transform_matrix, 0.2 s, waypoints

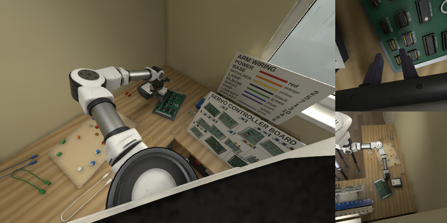R 777 -100 73, 0 -1 -100, -75 -66 0, 31. Base. Head -15 55. Camera 240 -18 689, 56 -15 -82, -26 -97 0
matrix: 0.662 -0.750 0.000 0.777 -0.750 -0.661 -0.005 -0.100 0.004 0.004 -1.000 0.073; gripper: 0.031
base: 0.000 0.000 0.000
head: -0.262 0.959

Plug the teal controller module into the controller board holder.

matrix: 0.599 -0.800 0.000 0.759 -0.800 -0.599 -0.004 -0.031 0.004 0.002 -1.000 0.073
